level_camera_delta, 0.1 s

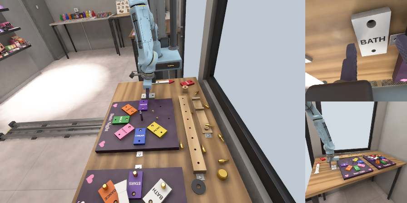R -74 459 683, -12 99 1, -3 0 -100, 54. Base. Camera 471, -6 62 78, 99 10 0

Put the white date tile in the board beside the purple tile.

R500512499500500500500
